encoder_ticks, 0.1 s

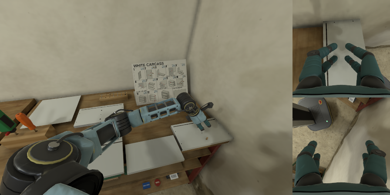R joints 109 70 -92 133 -75 97 -102, 346 -228 191, 0 0 -100, 97 -24 0, 112, tips 19 -66 131, 19 66 131, -19 66 131, -19 -66 131. L joints 53 22 -51 81 -125 64 -95, 625 32 68, 44 -47 -77, -73 -69 0, 18, tips 19 17 131, 19 -17 131, -19 -17 131, -19 17 131. Torso joints 681. Base. Head 37 38. Camera 123 51 555, 63 47 -61, 60 -80 0
3283,2848,1006,3560,1197,3152,882,112,19,-66,131,19,66,131,-19,66,131,-19,-66,131,2648,2302,1467,2974,625,2774,969,18,19,17,131,19,-17,131,-19,-17,131,-19,17,131,681,0,0,2048,2464,2477

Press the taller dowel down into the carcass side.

3282,2847,1005,3558,1197,3152,881,112,19,-66,131,19,67,131,-19,67,131,-19,-67,131,2637,2299,1461,2959,622,2756,960,18,19,17,131,19,-17,132,-19,-17,131,-19,17,131,681,0,0,2048,2464,2477
